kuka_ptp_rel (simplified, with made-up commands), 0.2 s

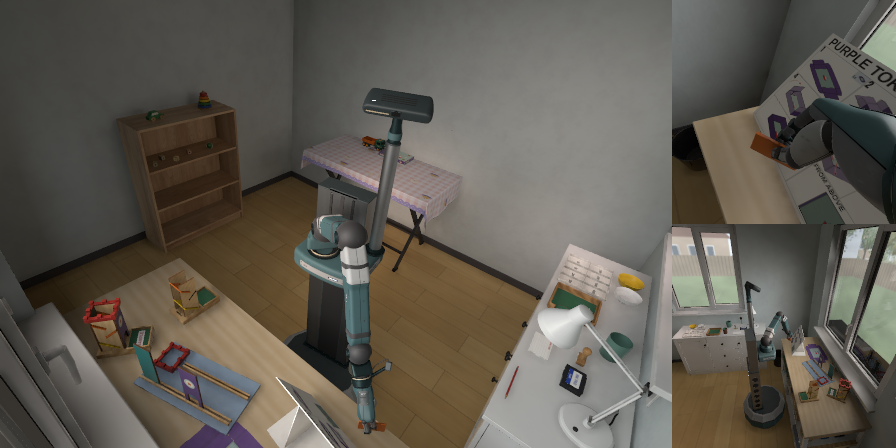R joints -45 53 99 -11 29, 478 466 133, -13 28 -95, 92 39 -2, 0, tips 14 38 124, 20 53 125, 4 54 125. Torso joints 704. Base. Camera 1091 591 1284, -73 -39 -56, -52 85 8

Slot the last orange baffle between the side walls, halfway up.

PTP_REL {A1 -0.04, A2 -0.09, A3 0.14, A4 -0.08, A5 0.02}
GRIP(0.0)
SET_base({forward 2.2, left 0.0, turn_left -1.76})
